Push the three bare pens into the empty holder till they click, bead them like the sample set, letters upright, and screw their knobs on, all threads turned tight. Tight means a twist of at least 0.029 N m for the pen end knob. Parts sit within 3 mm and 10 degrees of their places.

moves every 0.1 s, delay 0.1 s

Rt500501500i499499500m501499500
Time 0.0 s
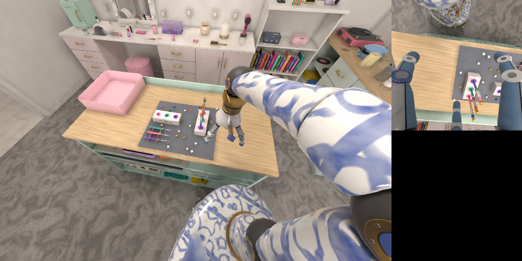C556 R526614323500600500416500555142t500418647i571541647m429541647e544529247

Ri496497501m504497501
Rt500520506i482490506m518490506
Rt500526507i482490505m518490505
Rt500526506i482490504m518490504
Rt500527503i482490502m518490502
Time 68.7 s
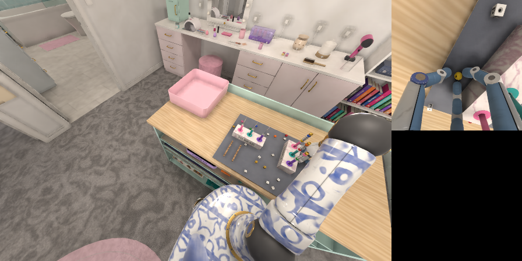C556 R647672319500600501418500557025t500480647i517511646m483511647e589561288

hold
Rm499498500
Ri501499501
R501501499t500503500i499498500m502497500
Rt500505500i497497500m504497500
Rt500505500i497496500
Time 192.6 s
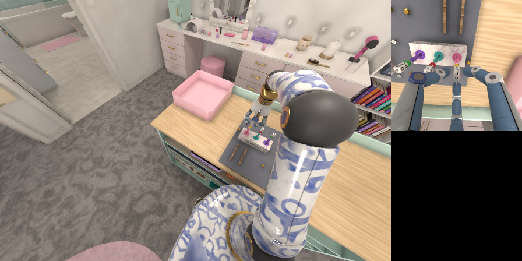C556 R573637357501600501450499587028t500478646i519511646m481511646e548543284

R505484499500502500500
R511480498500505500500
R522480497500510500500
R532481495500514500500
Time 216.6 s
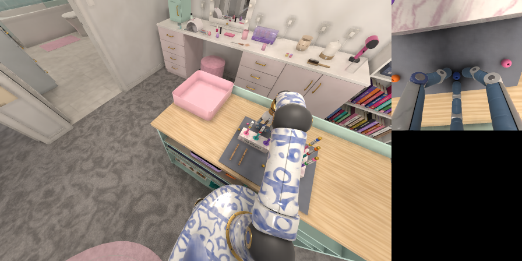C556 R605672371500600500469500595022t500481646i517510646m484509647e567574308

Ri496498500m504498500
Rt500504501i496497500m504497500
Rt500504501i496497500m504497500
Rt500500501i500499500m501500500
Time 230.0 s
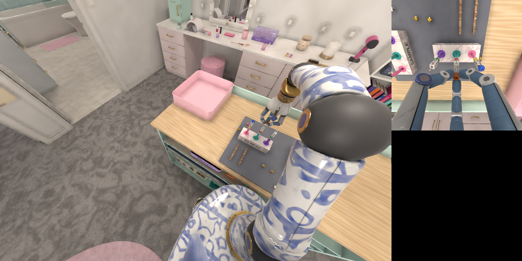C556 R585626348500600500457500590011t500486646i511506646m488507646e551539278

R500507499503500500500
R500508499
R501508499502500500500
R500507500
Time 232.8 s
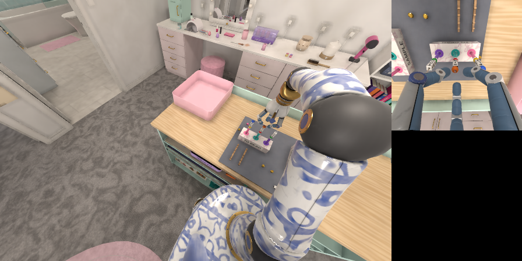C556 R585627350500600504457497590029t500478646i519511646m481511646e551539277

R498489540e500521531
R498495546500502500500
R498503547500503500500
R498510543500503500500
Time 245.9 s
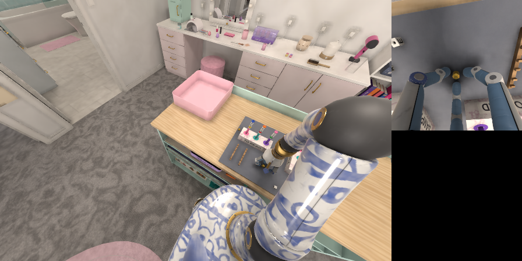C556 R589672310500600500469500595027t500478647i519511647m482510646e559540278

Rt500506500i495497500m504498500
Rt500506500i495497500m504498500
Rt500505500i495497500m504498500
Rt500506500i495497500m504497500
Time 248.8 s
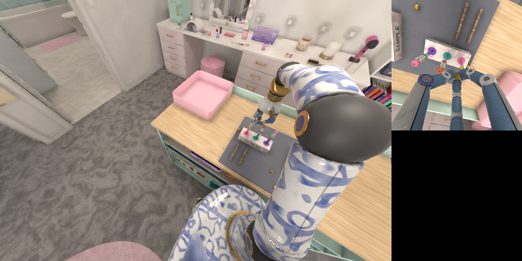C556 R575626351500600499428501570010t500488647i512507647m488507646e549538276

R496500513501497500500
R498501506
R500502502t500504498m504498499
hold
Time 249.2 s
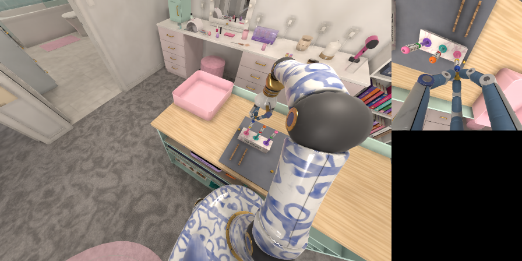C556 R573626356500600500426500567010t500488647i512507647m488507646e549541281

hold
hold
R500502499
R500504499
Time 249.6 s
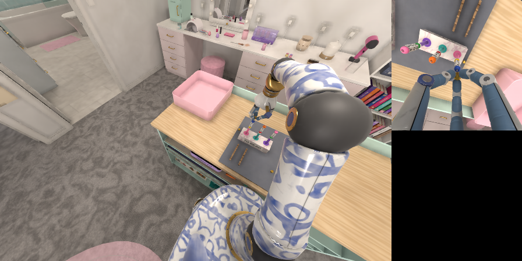C556 R573626356500600500426500567010t500489647i512507647m488507647e549541281

R500507499m505497497
R500508499
R500508499
R500506500
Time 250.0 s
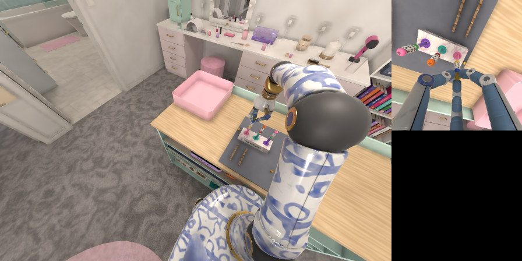C556 R573629356500600500426500567010t500489647i512507647m488507646e549541282

R500504500
Rt500503498i496499498m504497498
R500502499
R500502500
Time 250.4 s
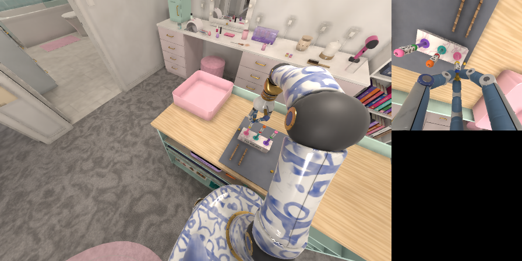C556 R573630356500600500426500567010t500489646i511507646m487507646e549542282

hold
hold
R500501499500522500500
R499501499500545501500
R499502499500555501500
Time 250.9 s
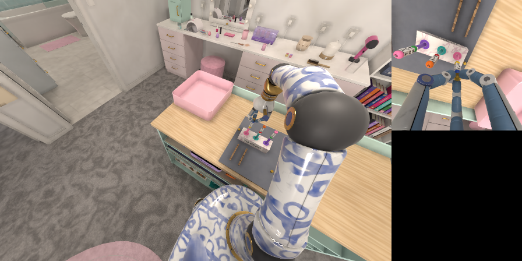C556 R573630356500600501434500575010t500489646i511507646m487507646e548542282

R499501499499556500500
R499501499499556500500e487504505
R499502500500556500500
R498501500500556501500
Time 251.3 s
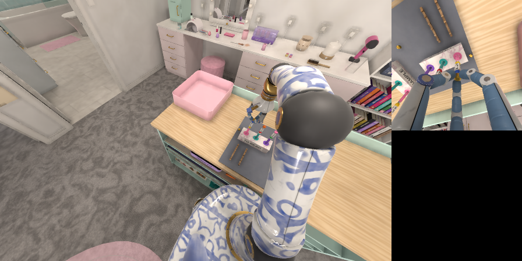C556 R573630356500600500508500600010t500489646i511507646m487508646e544543284

R499501499500557501500i496497498m506497497
R499502500500556500500
R498502500500556500500e486506506
R499501500500557501500
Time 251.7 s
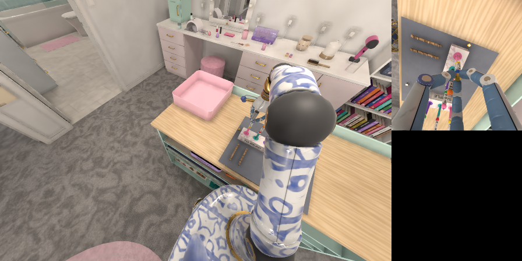C556 R572630356499600500577501564010t500489646i512507646m488508646e540544285

R499501500499557501500
R499501500499557500500
R499502500500556500500t500502500i494499498m505495498
R499501500500556500500e484508506
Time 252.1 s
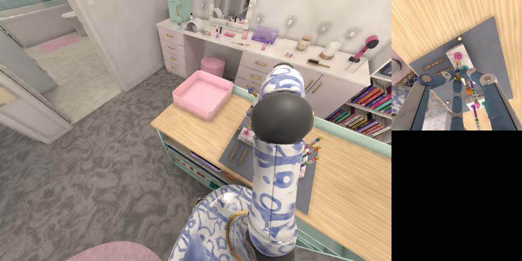C556 R572630356498600500600502497010t500489646i513507646m489508646e535546288

R500501500500557501500
R499502501500557500500
R500502500500557500500
R500501500500557501500
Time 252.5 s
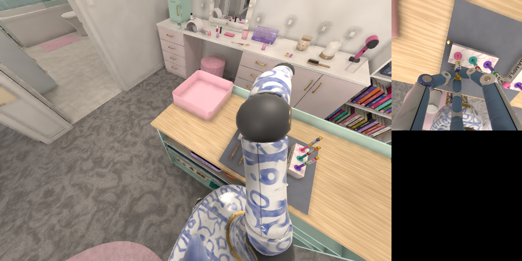C556 R572630357498600501559502420010t500489647i513507646m489507646e529549290

R500502500499556501500
R500502500499556500500e484514509
R499501500500553500500
R499501500500534500500
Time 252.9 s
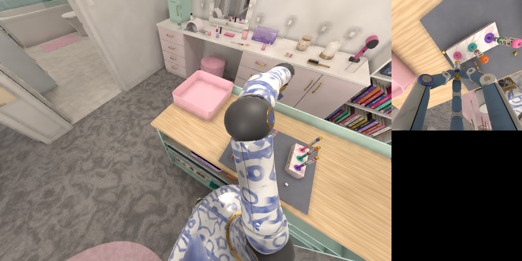C556 R573631357499600501482501402010t500488647i512507646m489507646e524554293

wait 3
Rt500502499i497500499m502499499
Rt500501500i499500500m501500500
Rt500499500i501501500m499500500
Rt500498500i501501500m498501500
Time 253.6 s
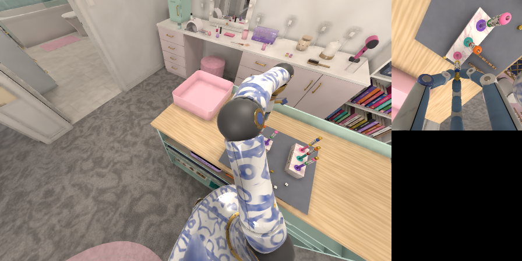C556 R573631357499600501454501411011t500488647i513507647m489506646e522556294

Rt500497500i502501500m497501500
Rt500497500i502501500m497502500
Rt500494499i504503499m496502500
Rt500496499i503502499m497502500
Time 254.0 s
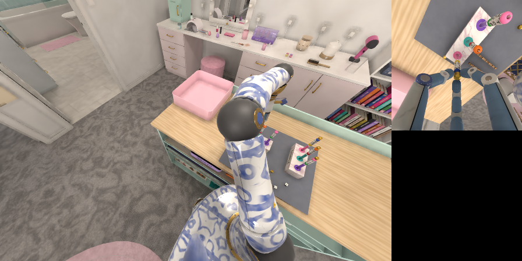C556 R572631357499600501454501411016t500485647i515508647m486507646e522556294

Ri501501500
hold
R501500499500487500500
R501500499500464500500
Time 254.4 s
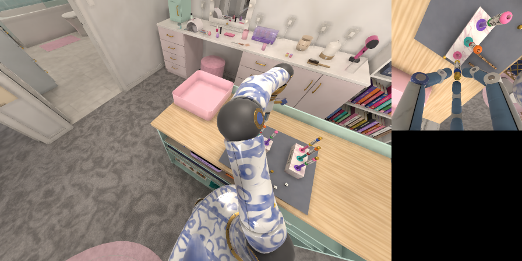C556 R572631357499600501454501411023t500481646i517510646m484509646e522556294

R500500500500446500500e512489494
R500499500500441500500
R500499500500440500500
R500499499500439500500
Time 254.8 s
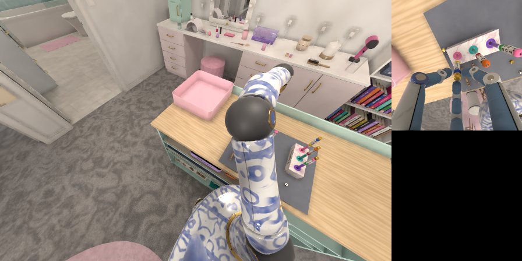C556 R573631357499600501518501402023t500481646i517510647m483509646e526552292

R500500499500440500500e513492494
R500500500500440500500
R500500500500439500500
R500499500501440500500
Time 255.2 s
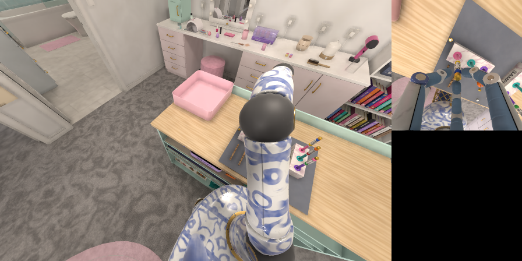C556 R572631356498600500581501442023t500481646i517510647m483509646e532548289

R500499499500440500500
R500500500500440500500e511496496
R500500500500440500500
R500500500500440500500
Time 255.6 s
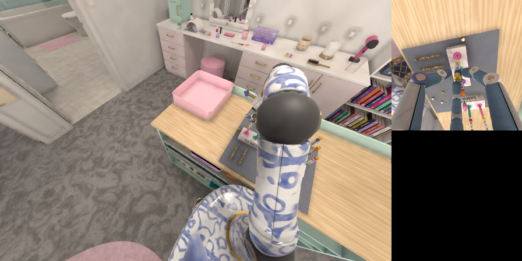C556 R572631356499600500593501536023t500481646i517510647m483509646e538545287

R501499499500440500500
R501500500500440500500
R500500500500439500500
R500500499500440500500e508497497
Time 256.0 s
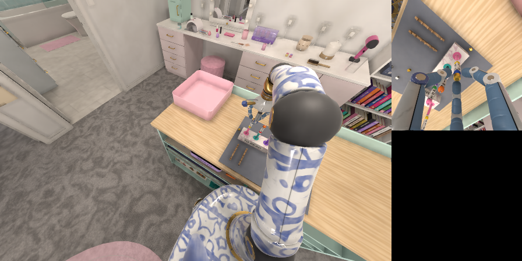C556 R573631356499600500531500595023t500481646i517510647m483509646e544543285

R500499499500440500500
R500500500500440500500
R500500500500440499500
R500500500500440499500
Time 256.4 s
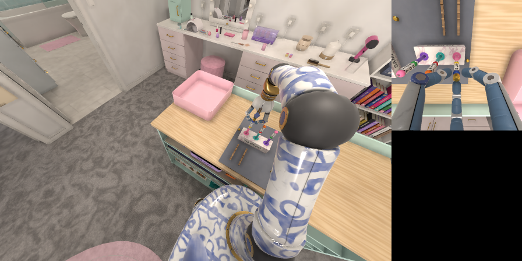C556 R573631356500600500447500585023t500481646i517510647m483509646e548542283

R500500500500440500500
R500500500500440500500
R500499500500439500500
R500499500500439500500e507499497
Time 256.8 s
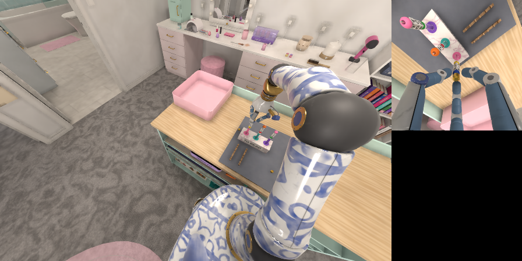C556 R573631356500600501401500514023t500481646i517510647m483509646e552541281

R501500500500440500500
R500500500500440500500
R500500499500452500500
R500499500500476500500
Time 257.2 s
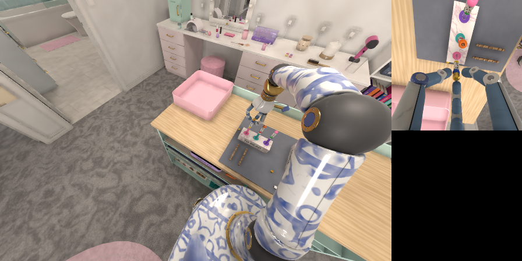C556 R573631356499600501419500441023t500481646i517510647m483509646e556541281

hold
R500500500
hold
Rt500504500i496498500m504498500
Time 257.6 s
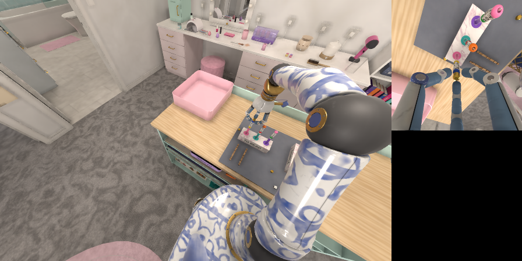C556 R573631356499600501442500418023t500481646i517510647m483509646e557541280

hold
Rt500504500i495497500
Rt500504500i495497500m504498500
Rt500504500i495497500m504498500
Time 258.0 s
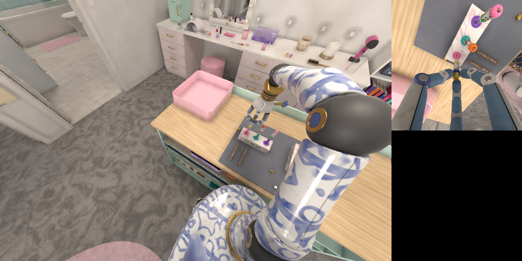C556 R573631356499600501442500418014t500485646i513507647m487508646e557541280

Rt500499500i497499500
Rt500501500i498499499m501500500
Rt500504498i495497497m503498498
R500500500500512500500
R500500500500534500500
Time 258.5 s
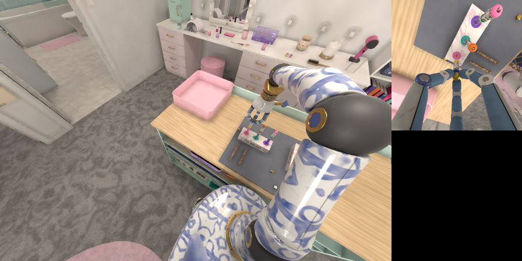C556 R573631356499600501442500418011t500485647i511506647m489507647e557541280

R500500500500551500500t500503499i496497498
R500500500500557500500
R500500500500556500500
R500499500500557500500e487501503
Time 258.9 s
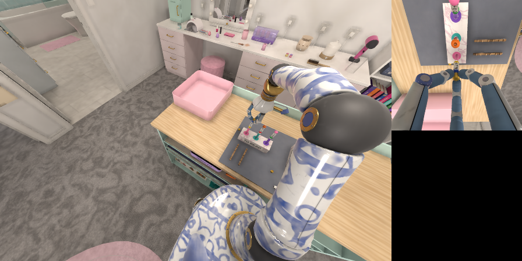C556 R573631356500600501405500468010t500486647i511506647m489507646e555541281

R500499500500557500500
R499500500500557500500
R500500500500557500500
R500500500500556500500
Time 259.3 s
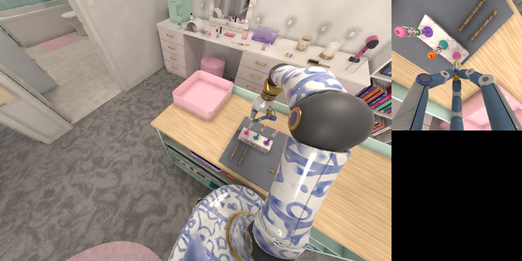C556 R573631356500600500413500549011t500486647i511506647m489507646e550542282

R500500499500556500500
R500500499500557501500
R500500499500557501500e488503505
R500499500500557500500
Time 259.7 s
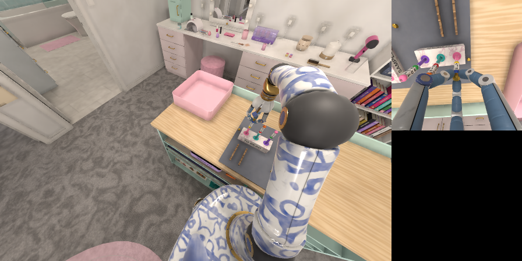C556 R573631356500600500476500597010t500486647i511506647m488507647e547543283

R500499500500557500500
R500500499500557500500
R500500499500557500500
R500500499500557500500
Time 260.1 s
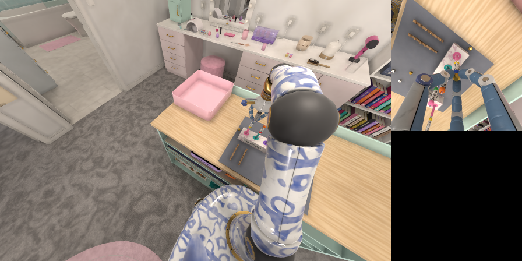C556 R572631356499600500556501583010t500487647i511506647m488507647e542544285

R500500499500557500500e487505505
R499500499500557501500i496498498m503496498
R499500500500557501500
R500500499500557500500
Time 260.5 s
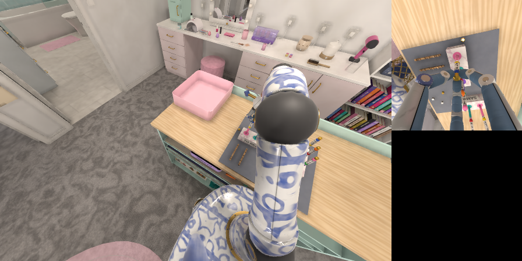C556 R573631356498600500599502515011t500487647i511506647m489507646e537546287

R500500499500557500500e485507505
R499500499500557500500
R499500500500557500500
R499500500500557500500
